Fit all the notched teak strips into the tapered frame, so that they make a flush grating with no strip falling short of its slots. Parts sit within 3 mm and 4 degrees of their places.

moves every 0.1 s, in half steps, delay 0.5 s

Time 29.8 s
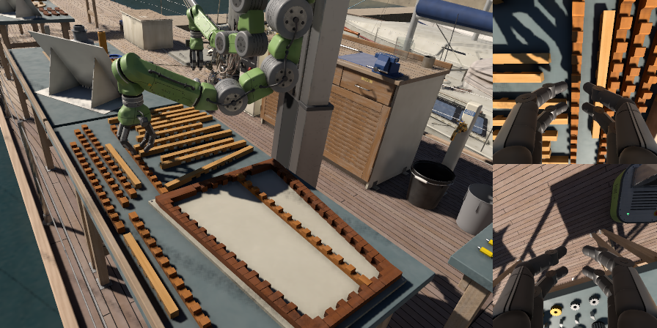C532 R448639707500600500528500404023t518481646i518519646m482519646r482481646e491591644 L426644496501600500417501444023t518520646i518481647m482481646r482520646e498604513

Lt501500500i500501500m500505500r500496500
Lt500499500i500503499m500502500r500499500
L502496499t500488495i500517492m500516493r500485493
L502480499t500478489i500531483m500529484r500471484
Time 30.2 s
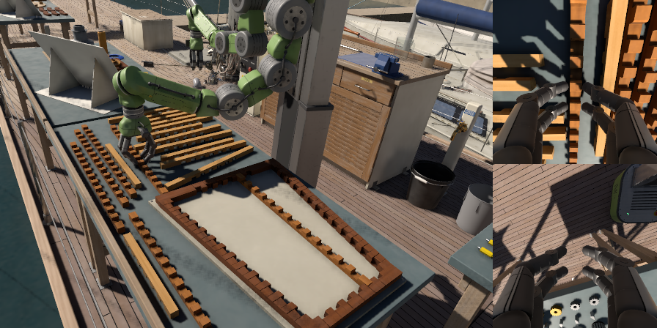C532 R448639707500600500528500404023t518481646i518519646m482519646r482481646e491591644 L426653496502600499417501444021t518519646i518482647m482481646r482519646e499607514

L502460499501500502500t500472484i500538476m500537476r500462477
L502450499t500473485m500536477r500464478
L504456499502500501500
L502472499502500501500r500465479
hold
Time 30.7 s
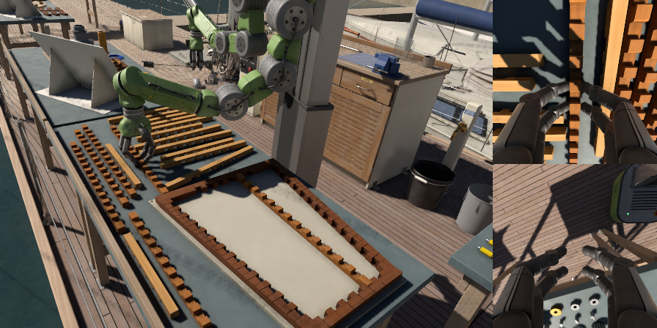C532 R448639707500600500528500404023t518481646i518519646m482519646r482481646e491591644 L426654496501600499417500444014t518515647i518486647m482486647r482516646e499607514

L502498499
hold
L506498495
L520496481
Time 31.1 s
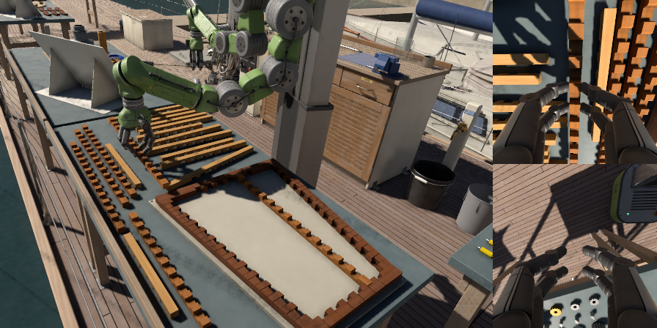C532 R448639707500600500528500404023t518481646i518519646m482519646r482481646e491591644 L426646496500600499417500444011t518514646i518486646m482487646r482514645e498604513

L540492462
L561490441499500502500
L576488426499498504500
L582490418
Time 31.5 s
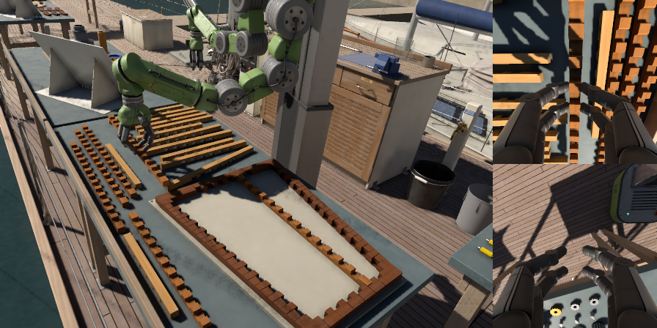C532 R448639707500600500528500404023t518481646i518519646m482519646r482481646e491591644 L426644496500600500417500444011t518514646i518486646m482487646r482514645e498603513

L582492418498500501500
L582494418498500501500
L582496420498500501500
L582496420498500501500
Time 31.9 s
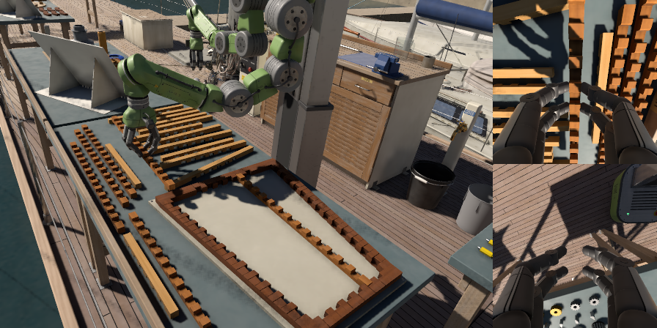C532 R448639707500600500528500404023t518481646i518519646m482519646r482481646e491591644 L433643489499600500417499444011t518514646i518486646m482487646r482514645e503604512

R502498499 L584498420498500501500
L586498421498500501500
L588500421498498501500
L588500426498500501500
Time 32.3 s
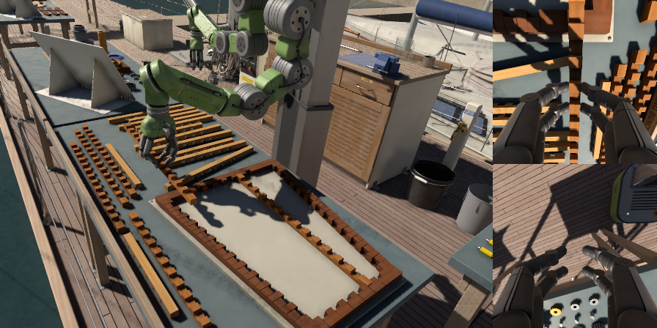C532 R448639706500600500528500404023t518481646i518519646m482519646r482481646e491591644 L448641474497600499418497443011t518514646i518486646m482487646r482514645e514604510

L593502431498500501500
L596502436498500501500
L599502439496498501500
L601502446496498501500
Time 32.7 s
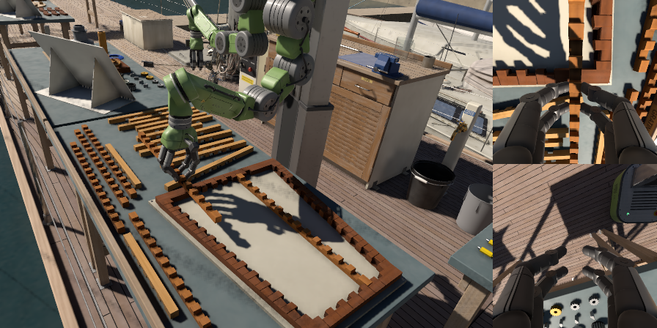C532 R448639706500600500528500404023t518481646i518519646m482519646r482481646e491591644 L467641455495600497418494443011t518514646i518486646m482487646r482514645e522604508

L604504451498500501500
L605504456498500501500
L607504456498500501500
L608506459498498501500
